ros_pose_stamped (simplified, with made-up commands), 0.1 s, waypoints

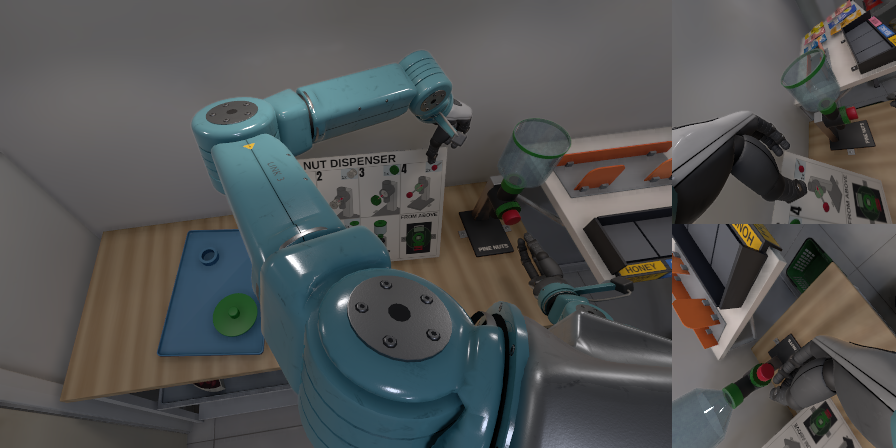R 463 28 189, 85 53 8, 23 -22 -95, 5, tips 15 37 125, 21 57 126, 4 56 125. L 529 248 316, 0 0 -100, -91 42 0, 50, tips 15 -13 125, 21 -78 126, 4 -77 125. Base. Camera -25 243 836, 50 23 -84, 37 -93 -3
right_pose: {position: {x: 0.4630, y: 0.0285, z: 0.1895}, orientation: {x: -0.638, y: 0.232, z: -0.453, w: 0.578}}
right_gripper: {position: 0.0050}
right_thumb: {thumb_x: 0.0148, thumb_y: 0.0367, thumb_z: 0.1245}
right_index: {index_x: 0.0209, index_y: 0.0570, index_z: 0.1256}
right_middle: {middle_x: 0.0043, middle_y: 0.0564, middle_z: 0.1252}
left_pose: {position: {x: 0.5291, y: 0.2484, z: 0.3163}, orientation: {x: -0.537, y: 0.843, z: 0.001, w: 0.002}}
left_gripper: {position: 0.0496}
left_thumb: {thumb_x: 0.0149, thumb_y: -0.0127, thumb_z: 0.1245}
left_index: {index_x: 0.0207, index_y: -0.0779, index_z: 0.1257}
left_middle: {middle_x: 0.0042, middle_y: -0.0769, middle_z: 0.1253}
base: {forward: 0.0000, left: 0.0000, turn_left: 0.000}

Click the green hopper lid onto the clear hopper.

right_pose: {position: {x: 0.4633, y: 0.0287, z: 0.1885}, orientation: {x: -0.636, y: 0.240, z: -0.452, w: 0.578}}
right_gripper: {position: 0.0048}
right_thumb: {thumb_x: 0.0150, thumb_y: 0.0367, thumb_z: 0.1248}
right_index: {index_x: 0.0210, index_y: 0.0567, index_z: 0.1259}
right_middle: {middle_x: 0.0043, middle_y: 0.0573, middle_z: 0.1253}
left_pose: {position: {x: 0.4599, y: 0.3103, z: 0.2771}, orientation: {x: -0.691, y: 0.723, z: 0.000, w: 0.000}}
left_gripper: {position: 0.0327}
left_thumb: {thumb_x: 0.0156, thumb_y: -0.0218, thumb_z: 0.1238}
left_index: {index_x: 0.0206, index_y: -0.0703, index_z: 0.1249}
left_middle: {middle_x: 0.0042, middle_y: -0.0744, middle_z: 0.1248}
base: {forward: 0.0003, left: 0.0002, turn_left: 0.001}
